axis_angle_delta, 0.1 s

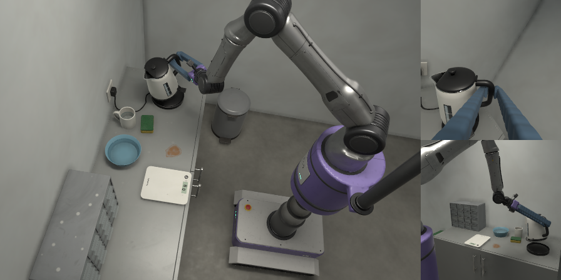R 796 -479 254, 44 -73 -52, -69 -64 33, 22. Camera 650 759 1549, -5 -52 -85, -99 -11 13

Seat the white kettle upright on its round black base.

position: -3.1 -2.1 -1.9; rotation: 0.74 -0.52 -0.42 9.8; gripper: 0.0
